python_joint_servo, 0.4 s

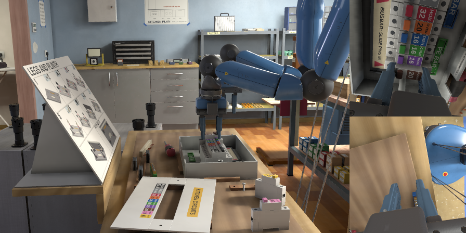R joints 2 -9 123 0 -113 92, 364 -226 116, 0 0 -100, -100 7 0, 29. L joints -22 12 94 0 -105 112, 474 52 88, 0 -1 -100, 100 -1 0, 41. Torso joints 806. Base. Camera 645 1301 414, -4 -98 -20, -100 5 -1
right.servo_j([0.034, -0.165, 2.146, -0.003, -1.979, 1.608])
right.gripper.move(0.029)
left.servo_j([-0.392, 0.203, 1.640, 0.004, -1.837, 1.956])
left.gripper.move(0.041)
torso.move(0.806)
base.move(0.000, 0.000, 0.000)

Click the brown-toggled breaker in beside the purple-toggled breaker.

left.servo_j([-0.394, 0.197, 1.632, 0.004, -1.825, 1.966])
left.gripper.move(0.031)
